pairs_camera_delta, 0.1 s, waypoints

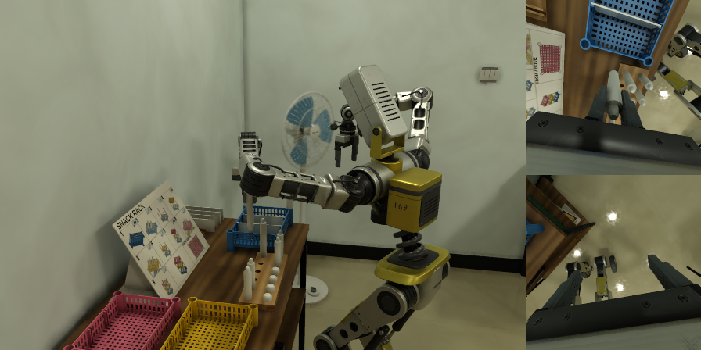R 351 -59 2142, 1 95 32, 67 -24 70, 110. L -45 84 1764, 1 95 31, 98 4 -18, 22. Base. Camera 867, -1 -95 -32

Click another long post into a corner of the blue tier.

R: position x=+0 y=+0 z=+0 rotation rx=+0.0 ry=+0.0 rz=+0.0 | L: position x=+32 y=-14 z=+21 rotation rx=+0.6 ry=-0.6 rz=+0.0 grip=-21 | base forward=+0 left=+0 turn_left=+0.0
